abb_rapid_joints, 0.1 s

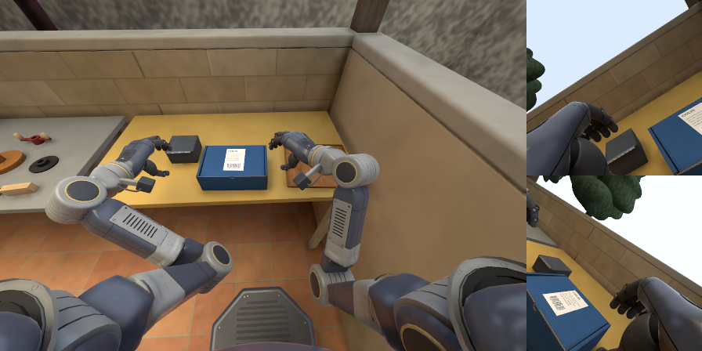R joints -15 23 14 123 27 -82 -16, 495 -67 203, 41 35 -84, 74 41 53, 55, tips 15 12 125, 21 82 126, 4 82 125, -12 82 122, -28 84 109. L joints -24 34 62 126 22 -93 -37, 493 273 203, 54 -15 -83, -84 2 -54, 60, tips 15 -9 125, 21 -84 126, 4 -84 125, -13 -85 121, -27 -87 109. Torso joints 505. Base. Head -2 50. Camera 110 -3 582, 64 -3 -77, -4 -100 0
T_ROB_R: MoveAbsJ [-15.1,22.7,14.0,122.5,27.5,-82.1,-16.4], vmax, fine, tool0;
T_ROB_R: g_MoveTo 54.8;
T_ROB_R: Set_thumb [14.9,12.1,124.6];
T_ROB_R: Set_index [21.1,81.9,125.7];
T_ROB_R: Set_middle [4.0,81.9,125.4];
T_ROB_R: Set_ring [-12.2,81.9,121.6];
T_ROB_R: Set_little [-27.6,84.0,109.1];
T_ROB_L: MoveAbsJ [-24.1,34.1,61.7,125.9,22.0,-93.4,-36.8], vmax, fine, tool0;
T_ROB_L: g_MoveTo 60.2;
T_ROB_L: Set_thumb [15.0,-8.8,124.8];
T_ROB_L: Set_index [20.9,-83.8,125.6];
T_ROB_L: Set_middle [4.0,-84.4,125.4];
T_ROB_L: Set_ring [-12.8,-84.5,121.2];
T_ROB_L: Set_little [-27.5,-87.1,109.0];
Set_torso [505.5];
Set_base [0.0,0.0,0.0];
Set_head [-2.5,50.4];

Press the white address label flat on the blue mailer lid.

Stop;
